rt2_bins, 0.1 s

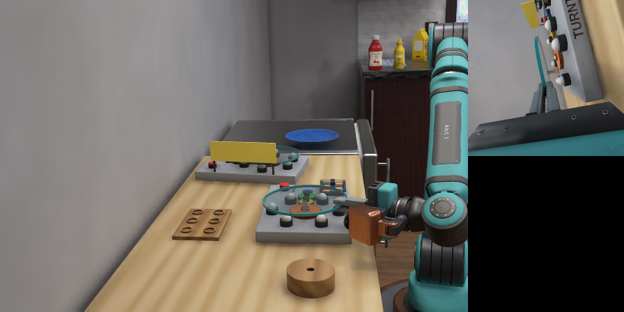R 293 402 944, 95 -30 -3, -3 1 -100, 5. Camera 142 1534 1392, 31 -91 -28, -95 -31 -6

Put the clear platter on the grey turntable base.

0 129 124 128 128 128 125 254
